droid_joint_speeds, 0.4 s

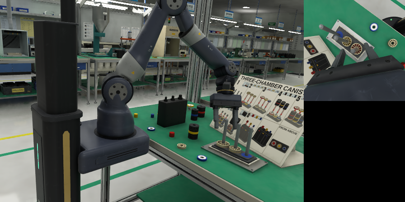R joints 29 34 94 -30 60 -64, 371 -284 106, -27 -34 -90, -79 61 0, 61. Torso joints 464. Base. Camera -428 -757 413, 64 73 -25, 76 -64 7

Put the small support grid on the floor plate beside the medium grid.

[-0.08, -0.35, 0.02, 0.16, 0.44, 0.18, 0.45, 0.000, 0.000, 0.000, 0.000]
